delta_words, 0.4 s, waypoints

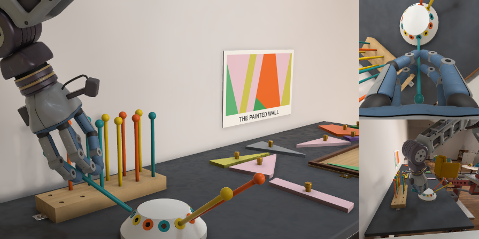R -156 200 641, 39 91 15, -11 21 -97, 0, tips 18 -5 146, 18 8 146, -18 9 147, -18 -11 147. Base. Camera 326, 0 18 98, 100 0 0

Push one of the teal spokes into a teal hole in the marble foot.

R right 2 down 2t500502499i500497499m500494497r500507497 B500500500
